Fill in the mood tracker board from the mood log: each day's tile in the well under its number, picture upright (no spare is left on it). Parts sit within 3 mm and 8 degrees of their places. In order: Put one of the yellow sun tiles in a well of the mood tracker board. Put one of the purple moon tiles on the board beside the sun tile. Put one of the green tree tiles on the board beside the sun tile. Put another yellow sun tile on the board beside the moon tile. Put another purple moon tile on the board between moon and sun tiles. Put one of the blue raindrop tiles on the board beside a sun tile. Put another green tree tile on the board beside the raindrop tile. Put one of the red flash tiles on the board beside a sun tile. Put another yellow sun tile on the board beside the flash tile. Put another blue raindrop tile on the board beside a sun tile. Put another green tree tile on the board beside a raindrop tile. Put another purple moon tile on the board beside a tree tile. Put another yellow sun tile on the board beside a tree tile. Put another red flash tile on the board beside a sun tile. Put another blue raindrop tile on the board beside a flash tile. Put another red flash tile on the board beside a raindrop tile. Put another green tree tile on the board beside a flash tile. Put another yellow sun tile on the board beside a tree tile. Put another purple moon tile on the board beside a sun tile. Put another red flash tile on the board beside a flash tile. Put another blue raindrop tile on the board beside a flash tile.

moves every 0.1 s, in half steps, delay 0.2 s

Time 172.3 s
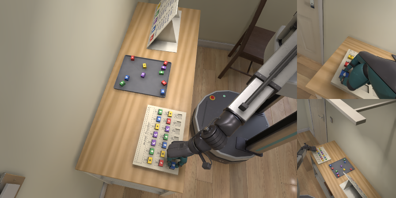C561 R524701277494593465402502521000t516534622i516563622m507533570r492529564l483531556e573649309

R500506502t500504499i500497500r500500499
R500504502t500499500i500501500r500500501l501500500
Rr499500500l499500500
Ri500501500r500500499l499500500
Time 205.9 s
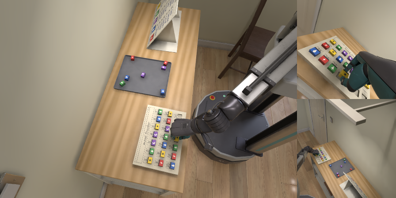C561 R530700306500600501401500511000t515533621i516563622m507532570r492529564l483531557e577643322

hold
R499504504500506502500
R500508502499510504500
R500508502
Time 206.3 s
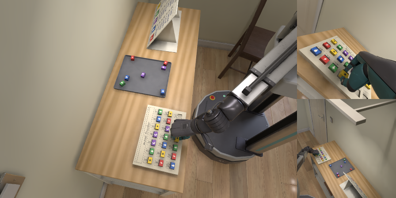C561 R530700306500600501401499512000t515533621i516563622m507532570r492529564l483531557e577644322

R500508502t501511497i502489498
R500508502t500504499i500496499
R500506502t500499500i500500499r500499500
Ri500501500r500499500
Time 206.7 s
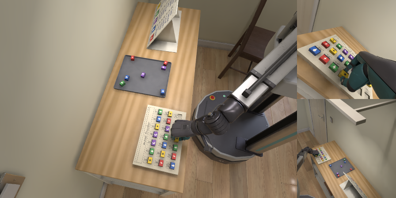C561 R530703306498600501401498515000t515533622i516563622m507532570r492529564l483531557e578647321

R498500502t500499500i500501500r500500499
Ri500501500r500501500
Rt500497500i500503500
Rt501491500i500509500m500500504r500500503l500500504
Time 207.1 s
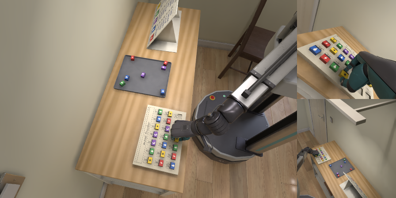C561 R530703306498600501401498515003t515531622i516564623m507532570r493528564l483531557e578647321

Rt500491500m500501507r499499506
Rt500494500i499507500m500500509r499501509l500500509
Rm499503510r499502507l500500505
R500494502i499500500m499502506l500500506
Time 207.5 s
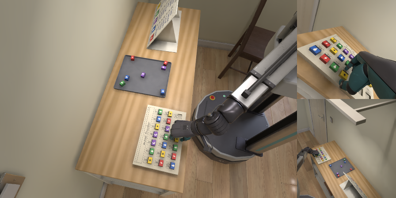C561 R530703306498600501401498515015t515523622i516572623m507533575r492528569l483531560e578647321

R499486504i500499500m499503506r500501503l500500504
R499478506500504500500m500501503r500501503l500500504
R497474510500510500500i500501500m500502504r500501503l500502504
R497476522500518500500t500504500i500498500
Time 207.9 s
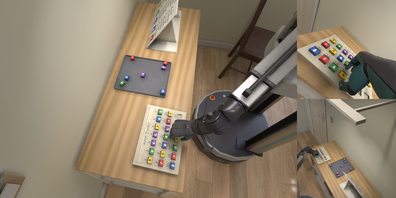C561 R530701306498600501401498516018t515522622i515574623m506535584r492531576l482531567e578646321

R495478536500528500500t500505500i500496500m500501502
R493482554500534500500i500496500
R491488567500536500500i500496500l500500501
R490494579500536500500t500502500r500499499
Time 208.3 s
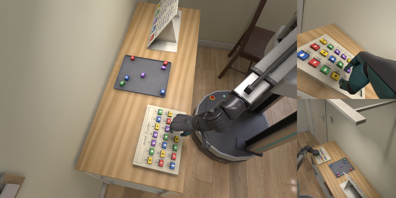C561 R530696311498600501405498532014t515525622i515571623m506536587r492532578l482532570e577641322

R488498589500536498500t501508498i501492499m500499497r500499496l501499498
R490498593500536498500t500499500i500501500m500499500r500500499l500500501
R490498593500538500500t500504499i500495499m500500499r500500499l501500500
R490500593502538500500t499496501i499503500m500501501r500500501l500501502
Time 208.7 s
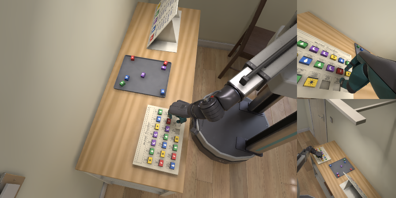C561 R528695329499600500417499556006t516530621i516566623m506536586r492531577l482532569e574640329

R488502593502536498500
R488500593502536498500m500500501
R488500593502536500500
R490500591500536500500
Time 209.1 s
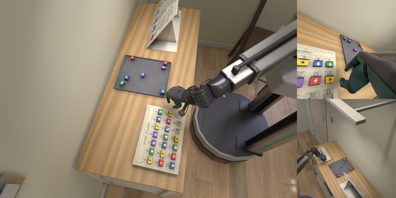C561 R525695351499600500438499579010t515527622i515567622m506537586r492531578l482532570e567639343

R490500591500536500500
R488500593502536500500
R488500593502536500500
R490500593500536498500
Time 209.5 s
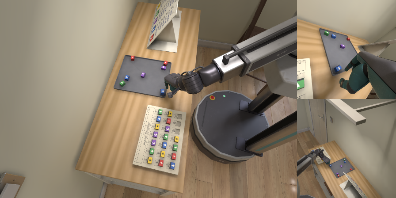C561 R523695368499600500459500591010t515527622i515568622m506536587r492531578l482532570e563639352

R490502593500538498500
R488502593502536500500
R488500593502536500500
R489506587500536500500
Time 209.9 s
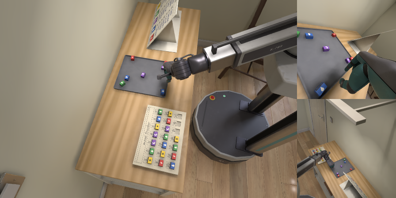C561 R521695388500600500485500599010t515527622i515568622m506536587r492531578l482532570e554640366

R490520579500536500500
R491526567502536500500
R493522554502536500500
R495516540500530500500
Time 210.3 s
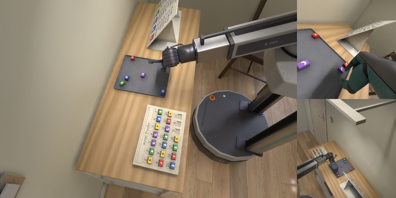C561 R519698408500600500516500599010t515527622i515568622m506536587r492531578l482532570e543643382

R496514528500522498500
R498512516500512498500
R499508508500506500500
hold
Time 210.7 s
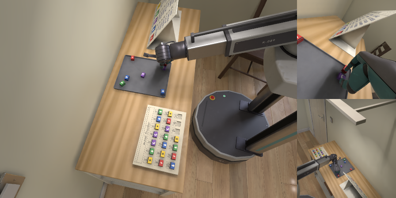C561 R518701414500600500532500595010t515527622i515568622m506536587r492531578l482532570e538645387

R499500504
hold
hold
R500500502500498500500
R500506500500494500500
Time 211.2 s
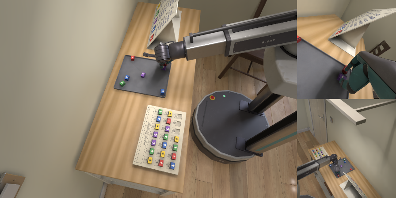C561 R518702414500600500534500594010t515527622i515568622m506536587r492531578l482532570e537646388

R500512500500492500500
R500516500500494500500
R500518500t500502500i500503500
R500514502t500505500i500500501
